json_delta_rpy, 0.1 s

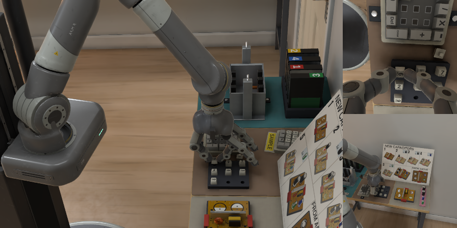R 484 155 46, 0 0 -100, 97 23 0, 11, tips 0 -18 176, 30 115 164, 0 16 178, -30 114 165. Camera 812 -1008 1180, -28 73 -63, 95 30 -7

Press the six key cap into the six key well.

{"arm": {"position": {"x": 0.1, "y": 10.3, "z": 7.1}, "grip": 0.00}}
